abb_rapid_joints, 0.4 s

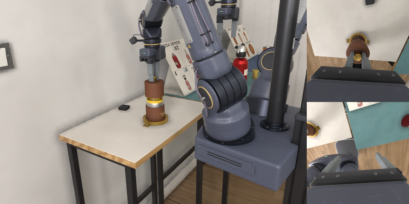R joints -1 -11 11 105 -17 90 13, 298 -249 1134, 0 0 -100, 0 -100 0, 110. L joints -22 21 1 103 -21 66 41, 411 112 1005, -1 0 -100, 14 -99 0, 23. Torso joints 496. Base. Camera -310 866 1277, 65 -68 -34, -73 -68 -4
T_ROB_R: MoveAbsJ [-1.3,-11.5,10.9,105.4,-17.4,90.1,12.6], vmax, fine, tool0;
T_ROB_R: g_MoveTo 110.0;
T_ROB_L: MoveAbsJ [-21.6,21.2,1.2,102.9,-20.7,65.8,41.1], vmax, fine, tool0;
T_ROB_L: g_MoveTo 22.6;
Set_torso [495.9];
Set_base [0.0,0.0,0.0];

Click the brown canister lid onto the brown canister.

T_ROB_L: MoveAbsJ [-21.0,23.1,0.6,105.5,-21.6,61.2,41.8], vmax, fine, tool0;
T_ROB_L: g_MoveTo 0.0;
